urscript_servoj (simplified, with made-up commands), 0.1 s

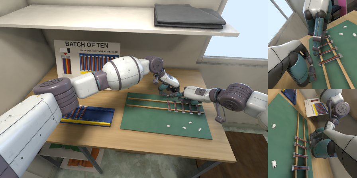R joints 60 72 -56 119 52 -31 -10, 660 -295 71, 42 -8 -90, 54 83 17, 0, tips 44 96 117, 40 136 150, 8 49 80. L joints 90 11 -80 72 87 -56 -33, 734 -211 26, -3 0 -100, -7 100 1, 3, tips 24 -41 133, 27 -73 136, 9 -55 78. Torso joints 469. Base. Head 0 46. Camera 203 0 630, 70 0 -72, 0 -100 0
right: servoj([1.0461, 1.2586, -0.9748, 2.0694, 0.9131, -0.5359, -0.1712])
right: rq_move(255)
right: set_thumb([0.044, 0.096, 0.117])
right: set_index([0.040, 0.136, 0.150])
right: set_middle([0.008, 0.049, 0.080])
left: servoj([1.5792, 0.1904, -1.4050, 1.2507, 1.5160, -0.9718, -0.5752])
left: rq_move(248)
left: set_thumb([0.024, -0.041, 0.133])
left: set_index([0.027, -0.073, 0.136])
left: set_middle([0.009, -0.055, 0.078])
set_torso([0.469])
set_base([0.000, 0.000, 0.0000])
set_head([-0.0010, 0.7980])

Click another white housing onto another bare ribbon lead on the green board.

right: servoj([1.0469, 1.2576, -0.9752, 2.0681, 0.9144, -0.5362, -0.1726])
right: set_thumb([0.045, 0.096, 0.118])
left: servoj([1.5766, 0.1898, -1.4006, 1.2464, 1.5256, -0.9752, -0.5806])
left: rq_move(255)
left: set_thumb([0.025, -0.048, 0.130])
left: set_index([0.028, -0.067, 0.133])
left: set_middle([0.009, -0.055, 0.079])
set_base([0.000, 0.000, 0.0002])
